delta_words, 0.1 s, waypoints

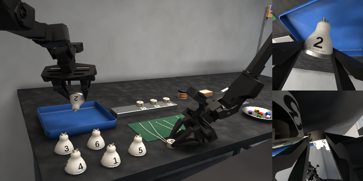R 127 329 609, -82 53 -22, 26 0 -97, 27. L -168 238 691, 13 88 46, -99 10 9, 48. Camera 347, 2 29 96, 100 -6 0

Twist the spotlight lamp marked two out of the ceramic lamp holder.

R tipaway 0 close 5 L left 30 down 11 away 8 tipnear 4 ccw 1 close 4
